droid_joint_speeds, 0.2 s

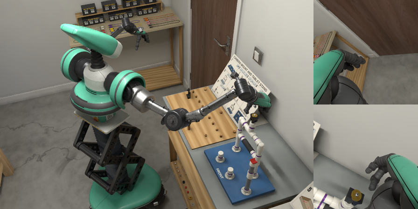R joints -18 80 84 61 62 -96 -12, 261 -776 403, 13 8 -99, 82 -58 6, 55, tips 18 6 122, 18 94 124, 5 57 110, -10 41 66, -21 39 60. L joints 65 35 -37 109 43 -104 42, 533 157 307, 0 0 -100, -100 0 0, 96, tips 15 12 123, 21 -106 124, 4 -106 125, -12 -107 122, -28 -104 102. Torso joints 285. Base. Camera -707 -1075 1298, 55 51 -66, 63 -77 -7

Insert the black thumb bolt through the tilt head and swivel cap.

[0.00, 0.00, 0.00, 0.01, 0.00, 0.00, 0.00, 0.00, -0.005, -0.018, -0.004, 0.012, -0.006, 0.004, 0.007, 0.121, 0.011, 0.000, 0.000, 0.000, 0.000, 0.000, 0.000, 0.00, 0.00, 0.00, 0.00, 0.00, 0.00, 0.00, 0.00, 0.000, 0.000, 0.000, 0.000, 0.000, 0.000, 0.000, 0.000, 0.000, 0.000, 0.000, 0.000, 0.000, 0.000, 0.000, 0.000, 0.000, 0.000, 0.00]
